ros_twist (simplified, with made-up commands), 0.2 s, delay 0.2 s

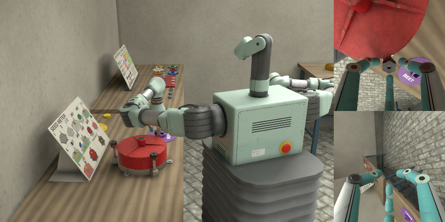R 556 -354 235, 79 -21 -58, -35 61 -71, 38, tips 0 -27 147, 23 14 146, -23 13 146. L 587 214 118, 0 0 -100, 65 76 0, 47, tips 0 32 146, 27 -17 147, -27 -14 146. Base. Camera -939 618 844, 89 -27 -37, -30 -95 -3

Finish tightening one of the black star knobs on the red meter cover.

right_twist: {linear: {x: 0.000, y: 0.000, z: 0.000}, angular: {x: 0.00, y: 0.00, z: 0.00}}
right_gripper: {position: 0.037}
right_thumb: {thumb_x: 0.000, thumb_y: 0.000, thumb_z: 0.000}
right_index: {index_x: 0.000, index_y: 0.000, index_z: 0.000}
right_middle: {middle_x: 0.000, middle_y: 0.000, middle_z: 0.000}
left_twist: {linear: {x: 0.003, y: 0.004, z: 0.114}, angular: {x: 0.00, y: 0.00, z: 0.00}}
left_gripper: {position: 0.048}
left_thumb: {thumb_x: 0.000, thumb_y: 0.000, thumb_z: 0.000}
left_index: {index_x: 0.000, index_y: 0.000, index_z: 0.000}
left_middle: {middle_x: 0.000, middle_y: -0.005, middle_z: 0.001}
cmd_vel: {linear: {x: 0.000, y: 0.000}, angular: {z: 0.00}}
